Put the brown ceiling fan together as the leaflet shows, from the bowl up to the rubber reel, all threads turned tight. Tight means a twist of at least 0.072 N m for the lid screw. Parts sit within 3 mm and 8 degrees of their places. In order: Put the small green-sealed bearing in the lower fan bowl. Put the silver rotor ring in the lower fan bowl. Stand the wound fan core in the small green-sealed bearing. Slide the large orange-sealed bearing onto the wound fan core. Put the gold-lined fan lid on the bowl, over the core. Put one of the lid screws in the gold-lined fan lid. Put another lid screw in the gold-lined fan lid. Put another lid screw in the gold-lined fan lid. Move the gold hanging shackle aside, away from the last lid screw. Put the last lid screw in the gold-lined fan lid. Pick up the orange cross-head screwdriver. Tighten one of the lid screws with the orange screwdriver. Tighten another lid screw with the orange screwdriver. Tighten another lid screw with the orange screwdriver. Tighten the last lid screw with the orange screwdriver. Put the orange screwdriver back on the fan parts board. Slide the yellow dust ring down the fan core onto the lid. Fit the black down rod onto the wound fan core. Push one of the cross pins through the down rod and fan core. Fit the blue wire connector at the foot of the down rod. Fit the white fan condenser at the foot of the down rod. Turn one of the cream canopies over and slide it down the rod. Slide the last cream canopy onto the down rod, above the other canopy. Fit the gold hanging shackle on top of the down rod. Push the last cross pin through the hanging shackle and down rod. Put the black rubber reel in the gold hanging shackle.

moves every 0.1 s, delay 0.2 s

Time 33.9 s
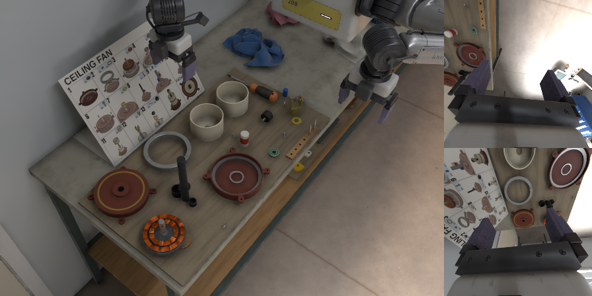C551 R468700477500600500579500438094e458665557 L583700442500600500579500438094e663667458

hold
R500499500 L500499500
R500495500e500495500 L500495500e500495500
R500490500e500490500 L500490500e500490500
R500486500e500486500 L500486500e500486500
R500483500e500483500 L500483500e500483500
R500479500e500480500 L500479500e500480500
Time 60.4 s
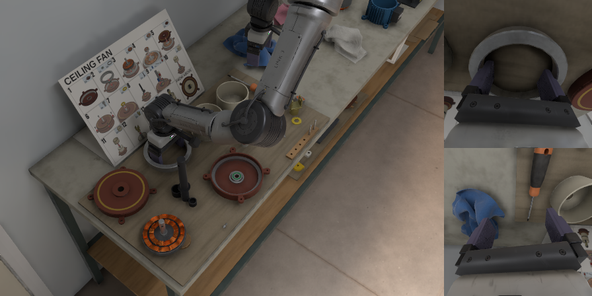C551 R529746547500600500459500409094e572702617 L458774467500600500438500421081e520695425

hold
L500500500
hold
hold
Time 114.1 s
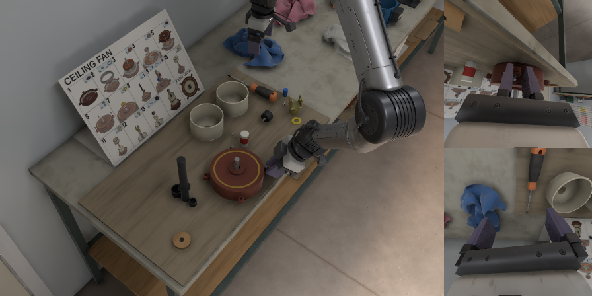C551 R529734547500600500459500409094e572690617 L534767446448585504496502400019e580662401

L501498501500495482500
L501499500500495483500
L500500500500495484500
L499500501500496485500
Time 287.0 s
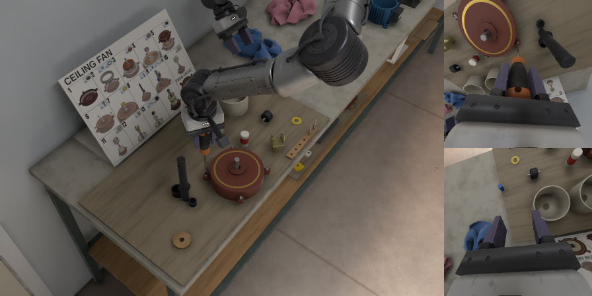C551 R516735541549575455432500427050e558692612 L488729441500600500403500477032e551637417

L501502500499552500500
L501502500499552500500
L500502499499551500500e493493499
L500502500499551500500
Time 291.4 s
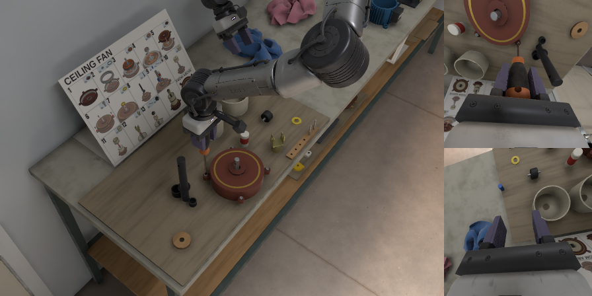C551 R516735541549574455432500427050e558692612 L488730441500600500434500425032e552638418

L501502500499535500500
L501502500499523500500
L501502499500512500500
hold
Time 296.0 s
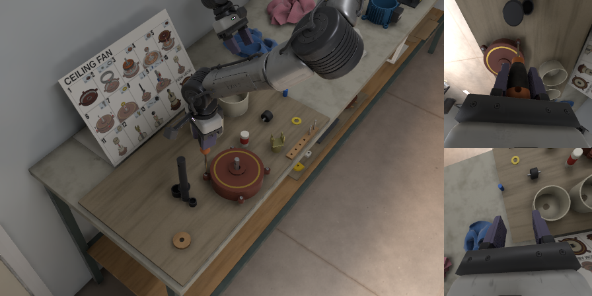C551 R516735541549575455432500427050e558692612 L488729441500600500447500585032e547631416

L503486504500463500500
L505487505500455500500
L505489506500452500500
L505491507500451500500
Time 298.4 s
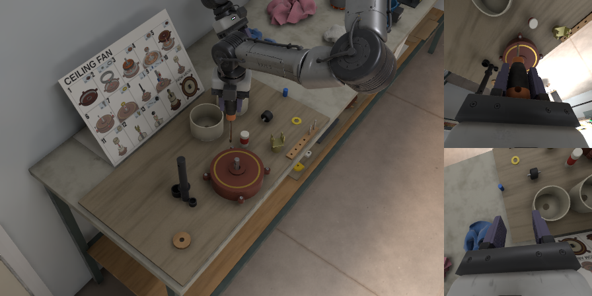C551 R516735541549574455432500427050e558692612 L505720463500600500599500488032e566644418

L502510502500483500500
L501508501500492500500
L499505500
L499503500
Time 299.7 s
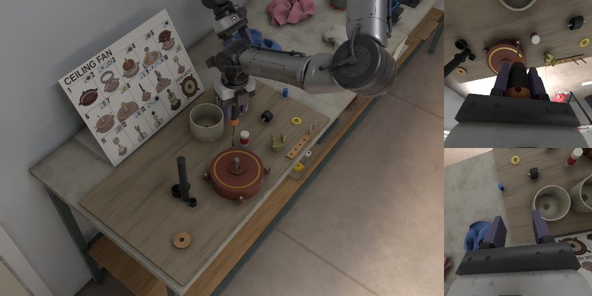C551 R516735541549575455432500427050e558692612 L507727466500600500590500544032e569650421

hold
L500502500
L500502500500501500500
L500502499500509499500
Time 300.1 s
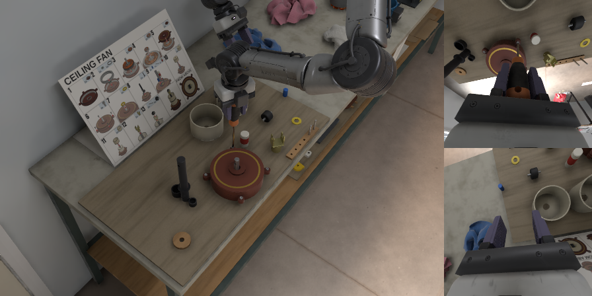C551 R516735541549575455432500427050e558692612 L507728466499600500590500544032e569650422

L501502499500520499500
L501502500500534500500
L501502500499546500500e490492496
L501502500499552500500
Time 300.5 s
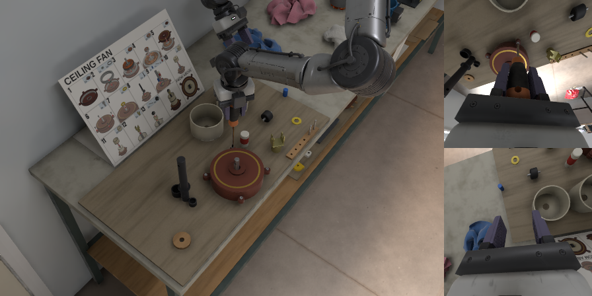C551 R516735541549575455432500427050e558692612 L507729465500600501597500524032e568650421

L501502500500554499500
L501502500500555499500
L501502500499555500500
L501502500499555500500e488491496
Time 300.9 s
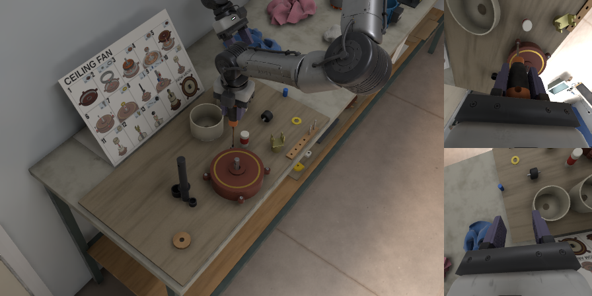C551 R516735541549575455432500427050e557692612 L507729466500600501586500449032e564646419

L501502500500555499500
L501502500500555499500
L501502500499555500500
L501502500499555500500
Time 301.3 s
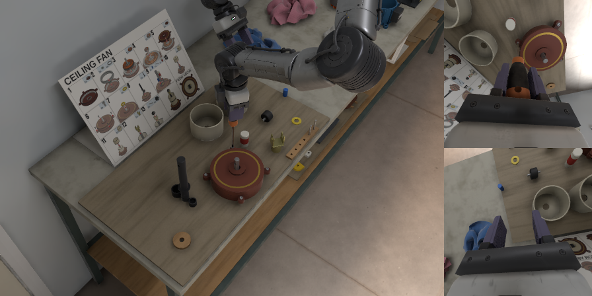C551 R516735541549575455432500427050e558692613 L507729466501600501530501405032e560642418

L501502500499555499500e487491498
L501502500499555499500
L501502499500555500500
L501502499500555500500
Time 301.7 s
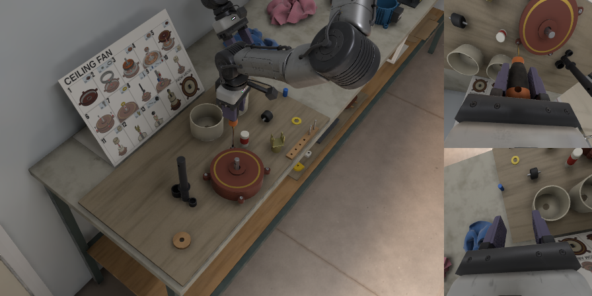C551 R516735541549575455432500427050e558692613 L507729466500600500441500419032e556639417

L501502500499555500500e486491500
L501502500499555500500
L501502500499555500500
L501502500499555500500
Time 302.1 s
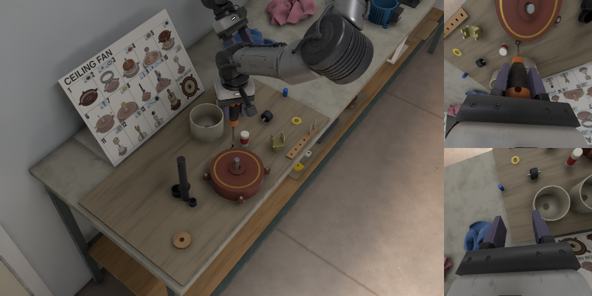C551 R516735541549575455432500427050e558692613 L507729466500600500401500489032e552635416

L500502500499555499500
L500502500499555499500e482489502
L501502500499555500500
L501502499500555500500e491494501
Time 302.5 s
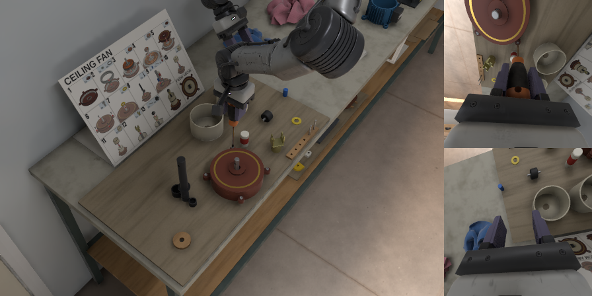C551 R516735541549575455432500427050e558692612 L507729466500600500425500566032e546631416

L501502499500556500500e497500501
L501502500499556500500e498501501
L501502500499555500500e499501501
L501502499500553500500
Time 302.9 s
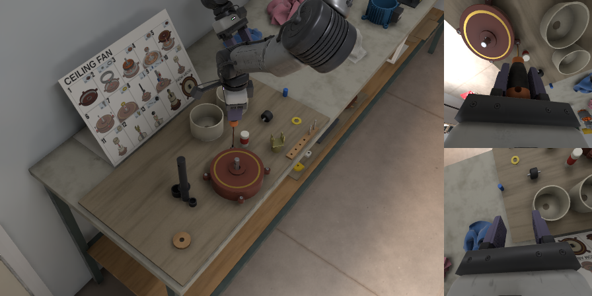C551 R516735541549575455432500427050e558692612 L507729466499600501488499599032e542627416

L501502499500550500500
L500502500499540499500
L500502500499527499500
L501502500499514500500
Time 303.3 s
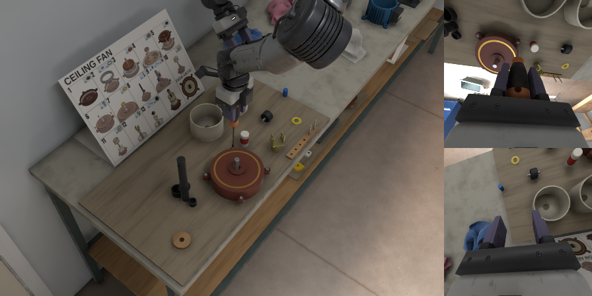C551 R516735541549575455432500427050e558692612 L507729466499600501568500573032e540625416

hold
hold
hold
L501500499500498500500
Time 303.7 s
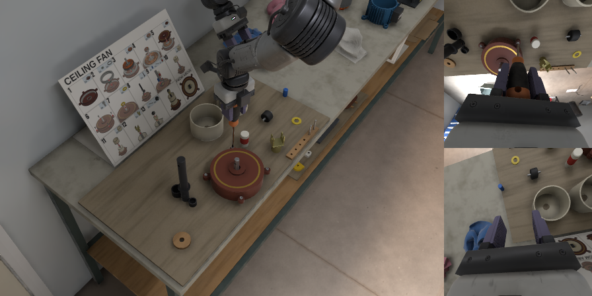C551 R516735541549575455432500427050e558692612 L507729466499600501580500560032e537624417

L501499499500494500500
L500499500499487499500
L500499500499479499500
L500500500500466500500
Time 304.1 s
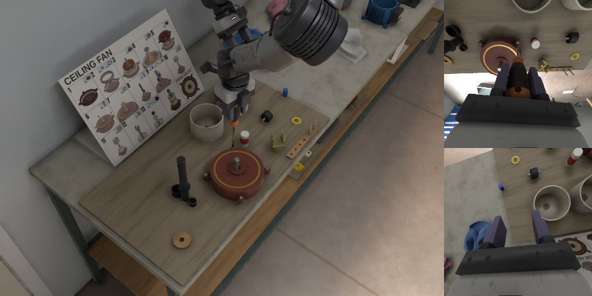C551 R516735541549575455432500427050e558692612 L507729466499600501576500565032e538624417

L501500499500454500500
L500500500499448500500
L500500500499447500500
L500500500500447500500
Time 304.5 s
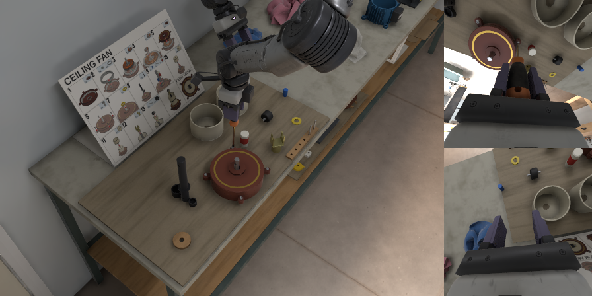C551 R516735541549575455432500427050e558692612 L507728465500600500528500596032e543627416

L500500499500446500500
L500500500499446500500
L500500500499446500500
L501500500500446500500
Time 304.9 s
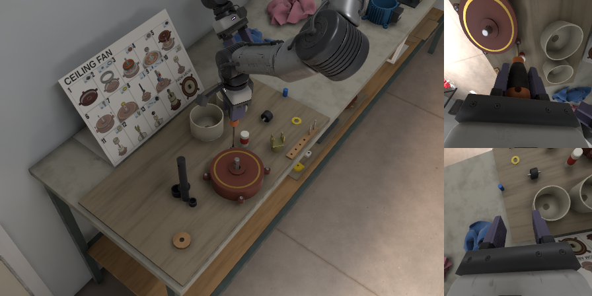C551 R516735541549575455432500427050e558692612 L507728465500600500449500586032e549632416

L501500500500446500500e509507501
L500500500499446500500
L499500500499446500500
L500500500500446500500
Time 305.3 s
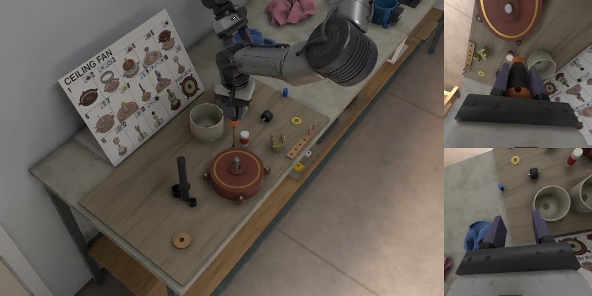C551 R516735541549574455432500427050e557692612 L507728465500600500405500530032e554636416

L500500500500446500500
L500500500499446500500e507507502
L500500500499446500500
L500500500500446500500
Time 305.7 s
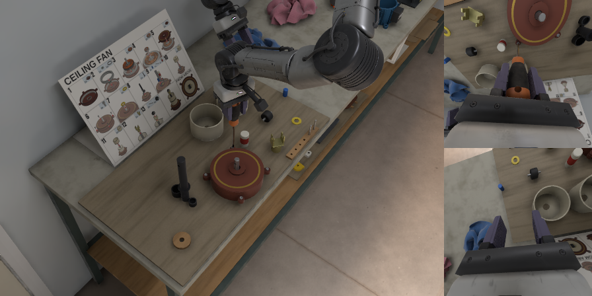C551 R516735541549575455432500427050e557692612 L507728465501600500419501441032e558641417

L500500500500446500500
L500500500499446500500
L500500500500446500500e508507503
L500500500500447501500
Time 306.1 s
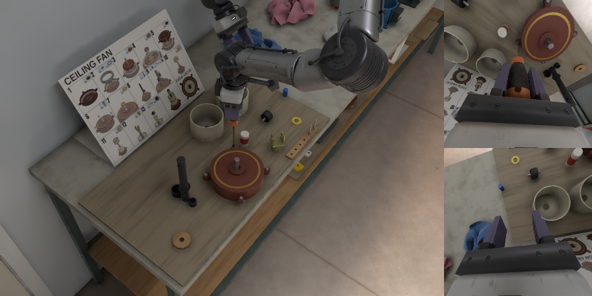C551 R516735541549575455432500427050e557692612 L507728465501600500489500401032e562644419

L500500500500451500500
L500500501500462500500
L500500500500474500500
L500502500500487500500
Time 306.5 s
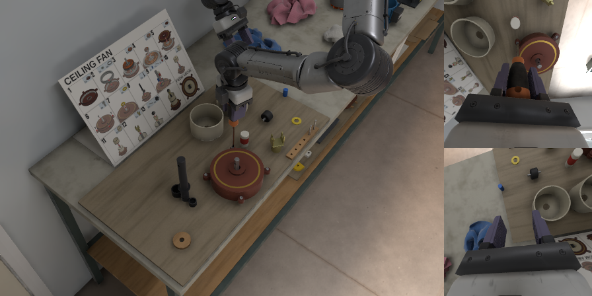C551 R516735541549575455432500427050e557692612 L507728465501600501561500420032e566648420

L500503500500497500500
L501502500500508500500
L501501500500519500500e494495497
L501501500500532499500
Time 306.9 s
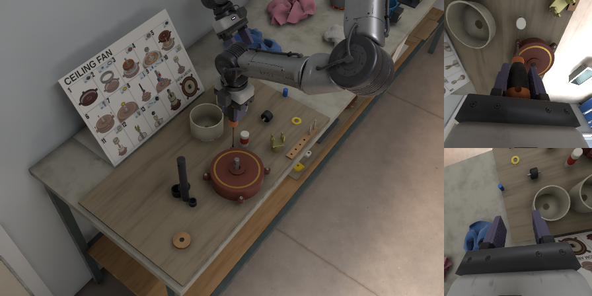C551 R516735541549575455432500427050e557692612 L507729466500600501572500431032e567649421

L500501500500542499500
L501501500500548500500
L501501500500550500500
L501501500499550500500
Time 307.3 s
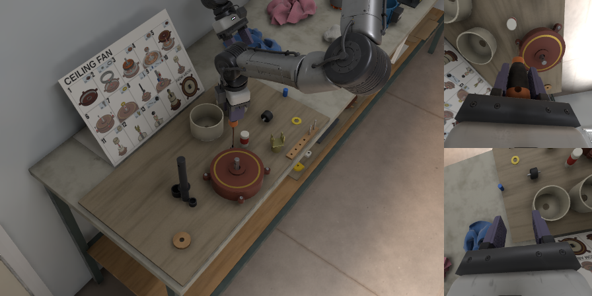C551 R516735541549575455432500427050e558692612 L507729466501600501527501404032e564647420

L500501500499550499500e489492497
L500501500500551499500
L501501500500550499500
L501501500499550500500
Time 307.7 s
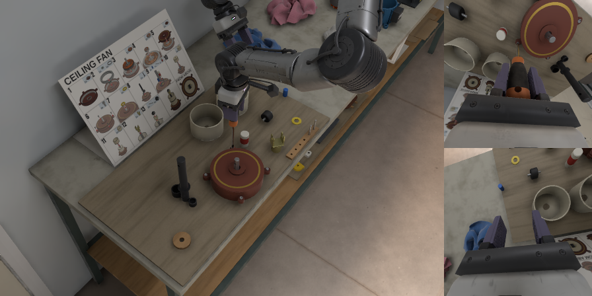C551 R516735541549575455432500427050e558692613 L507729466501600500452500412032e561643418

L501501500500551500500
L501501499500551499500e488491498
L501501500499550499500
L501501500499550500500
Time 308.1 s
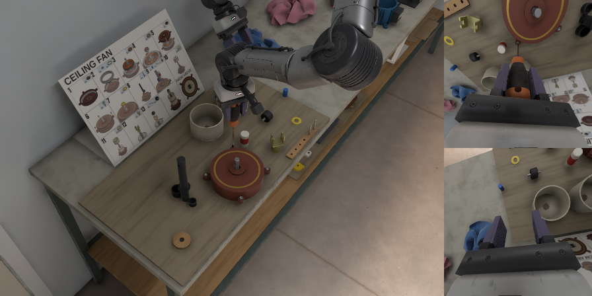C551 R516735541549575455432500427050e558692613 L507729466500600500408500462032e558640417

L501501500500550500500
L500501499500550499500
L500501500499551499500e486491500
L501501500499550500500
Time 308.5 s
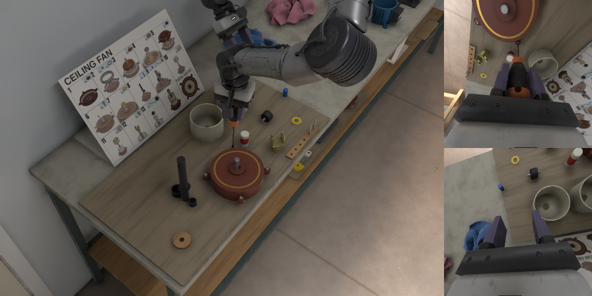C551 R516735541549575455432500427050e558692613 L507729465499600500407499536032e554636416

L501501500500550500500
L501501500500551500500
L500501500499551499500
L500501500499550499500e483490502
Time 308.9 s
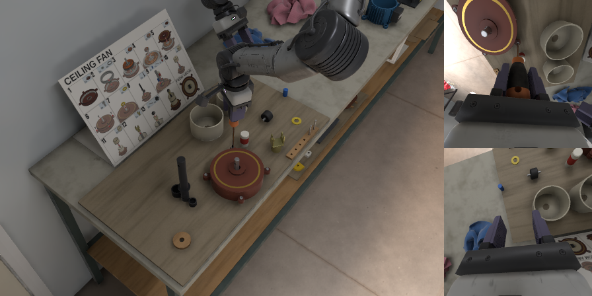C551 R516735541549575455432500427050e558692612 L507729465499600500459499591032e549632416

L501501500500550500500
L501501499500549500500
L501501500499546500500
L500501500499536499500
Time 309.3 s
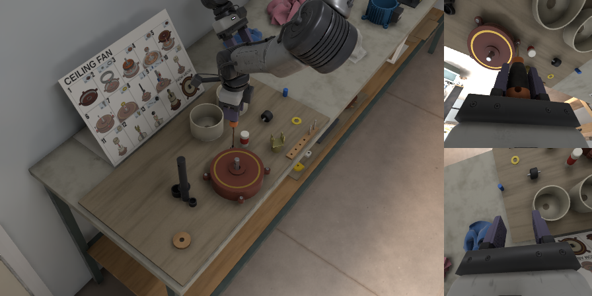C551 R516735541549575455432500427050e558692612 L507729465499600501543499590032e543628416

L500501500499525499500
L501501500499513500500
hold
hold
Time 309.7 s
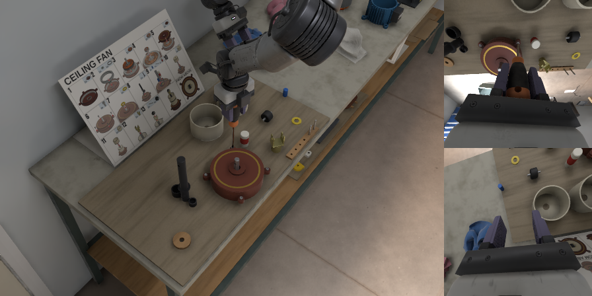C551 R516735541549575455432500427050e558692612 L507729466499600501580500560032e538624417

L500501499500499499500
hold
hold
L501500500499496500500
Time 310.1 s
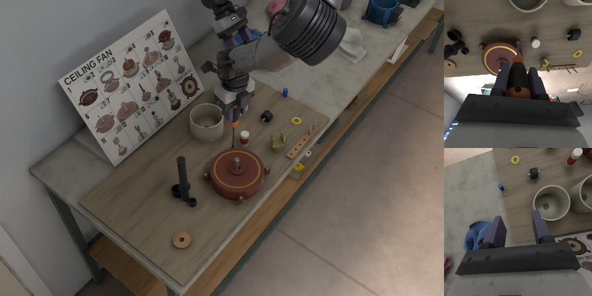C551 R516735541549575455432500427050e558692612 L507729465499600501581500559032e537624417

L501499500499492500500
L500498500499487499500
L500499500500479499500
L500500500500466499500
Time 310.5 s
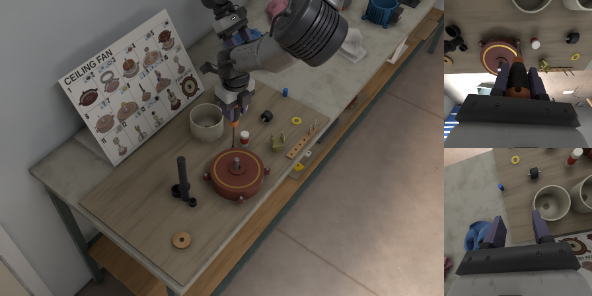C551 R516735541549575455432500427050e558692612 L507729466499600501576500565032e538624417

L500500500500455500500
L500500500500448500500
L500500500500446500500
L500500500499446500500e511510500
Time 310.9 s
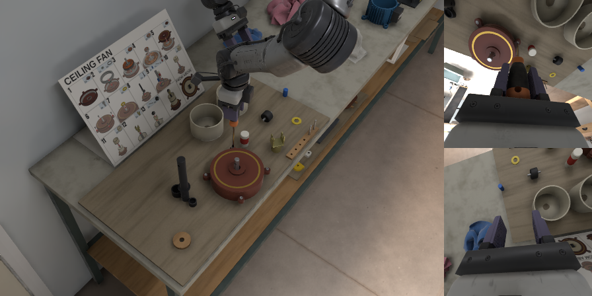C551 R516735541549575455432500427050e558692612 L507729466499600501529500596032e543628416

L500500500499447500500
L500500499500447500500
L501500499500446500500
L501500500499446500500
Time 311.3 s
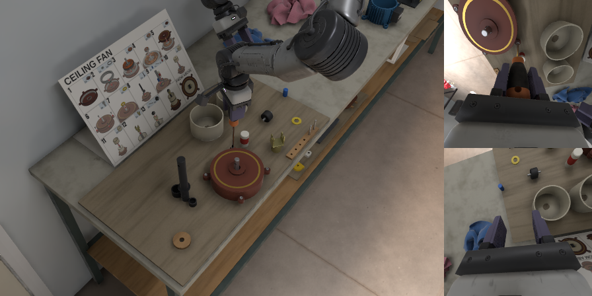C551 R516735541549575455432500427050e558692612 L507729466500600500449500586032e548632416

L500500500499446500500e508509502
L500500500500446500500
L500500499500445500500
L500500500500446500500
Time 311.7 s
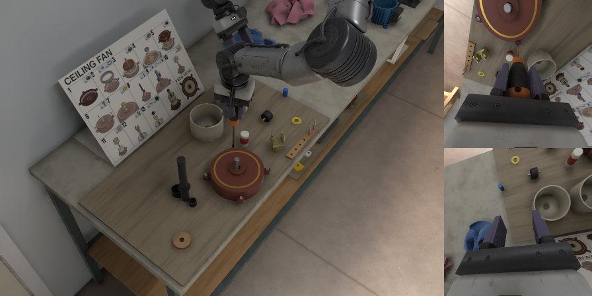C551 R516735541549575455432500427050e558692612 L507729466500600499402500521032e554637416

L500500500500446500500
L500500500500446499500e506507502
L500500500500446499500
L500500500499446500500
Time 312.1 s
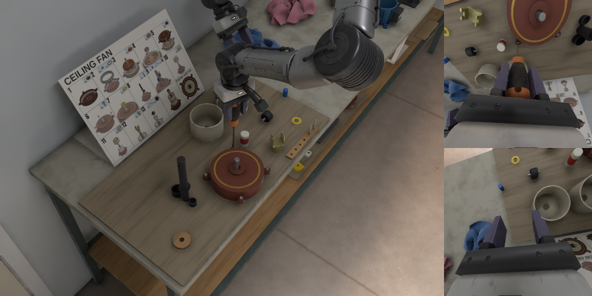C551 R516735541549575455432500427050e558692612 L507729466500600500413500450032e558641417

L501501500499446500500
L500501500500446500500
L500500500500446500500e507507503
L500500500500447500500
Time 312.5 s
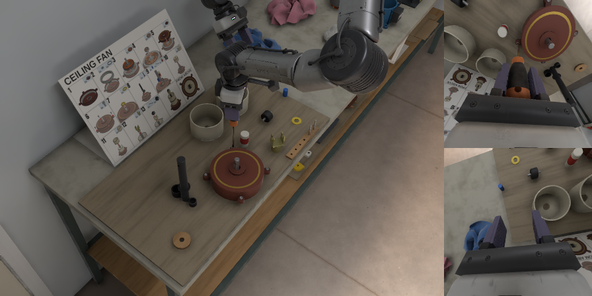C551 R516735541549575455432500427050e558692612 L507729466500600500488500401032e562644418

L500500500500451500500
L501500500500462500500
L500500500500474500500
L500502500500487499500
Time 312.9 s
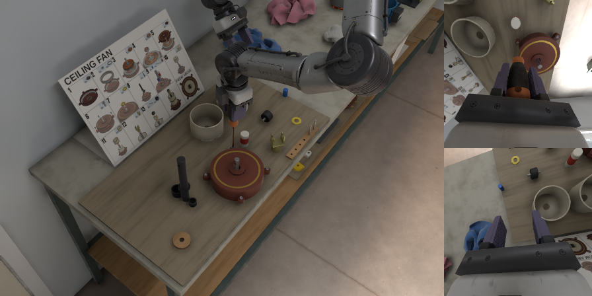C551 R516735541549575455432500427050e558692612 L507729465500600501560500420032e566648420

L500503500500497499500
L501503500500508500500
L501502500500518500500
L501502500500532499500
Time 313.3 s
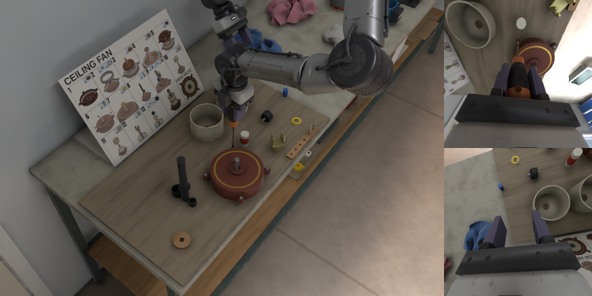C551 R516735541549575455432500427050e558692612 L507729466500600501573500432032e567649421

L501502500500544499500e490492496
L501502500500549500500
L501502500500551500500
L501502500499551500500
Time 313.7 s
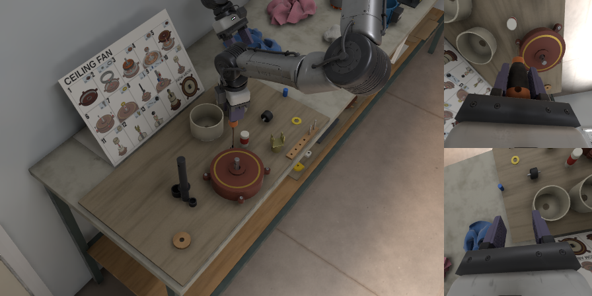C551 R516735541549575455432500427050e558692613 L507729466501600501536501407032e564647420

L501502500499551500500
L501502500500552499500e489491497
L501502499500552499500
L501502500499552500500
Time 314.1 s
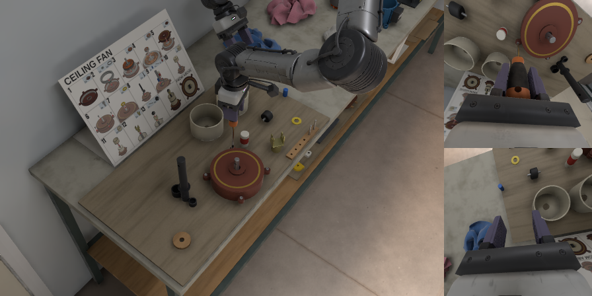C551 R516735541549575455432500427050e558692613 L507729466500600500453500412032e561644418

L501502500499551500500
L501502500499551500500e489491498
L501502499500552500500
L501502499500552500500
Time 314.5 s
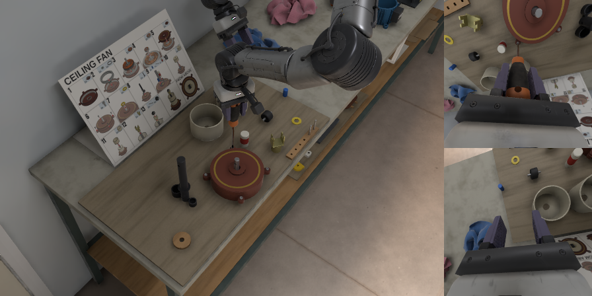C551 R516735541549575455432500427050e558692613 L507729466500600500405500469032e557640417

L501502500499551500500
L501502500499551500500
L500502500499552500500
L500502500499552500500e486491500
